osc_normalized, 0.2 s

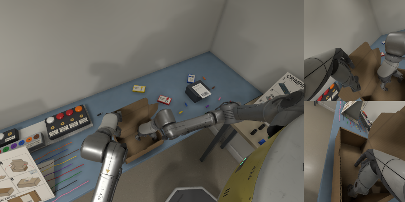R 524 -45 19, -5 -4 -100, 76 65 -7, 43, tips 12 10 131, 16 91 133, 7 47 80, -11 44 71. L 585 59 238, 13 -34 -93, -63 70 -35, 15, tips 16 -29 122, 18 -73 123, 7 -47 80, -11 -43 71. Base. Camera 224 261 927, 40 -46 -79, -74 -67 2

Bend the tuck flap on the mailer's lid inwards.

[0.000, 0.000, 0.000, 0.000, 0.000, 0.000, 0.18, 0.000, 0.000, 0.000, 0.000, 0.000, 0.000, 0.000, 0.000, 0.000, 0.000, 0.000, 0.000, 0.025, -0.048, 0.143, -0.126, 0.028, 0.274, 0.71, 0.000, 0.000, 0.000, 0.000, 0.000, 0.000, 0.000, 0.000, 0.000, 0.000, 0.000, 0.000, 0.000, 0.000, 0.000]
